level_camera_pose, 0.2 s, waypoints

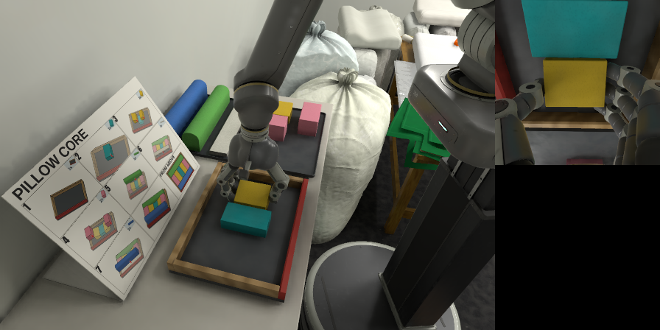R 22 618 598, 0 100 0, -96 0 30, 76, tips 0 -54 176, 30 44 178, 0 45 178, -30 37 177. Base. Camera 1572, 1 66 75, 100 -2 0
R506655400500600500404500530076t500500500i500500500m500500500r500500500 B500500500

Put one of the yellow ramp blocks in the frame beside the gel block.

R506656400500600500404500530061t500509499i500493499m500492499
